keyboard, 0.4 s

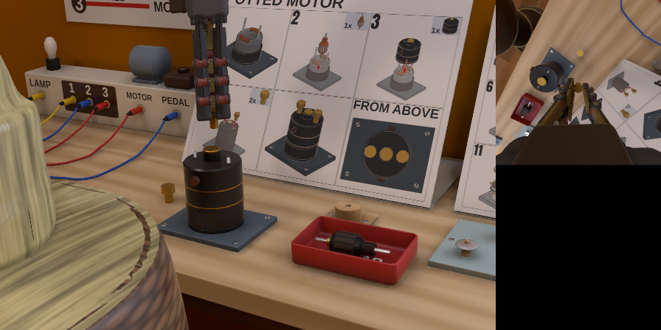R -62 264 937, 0 100 0, -14 0 99, 18. Camera 411, -2 36 93, 100 5 0

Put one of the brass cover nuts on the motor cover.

> d17 r5 s81 q30 x6
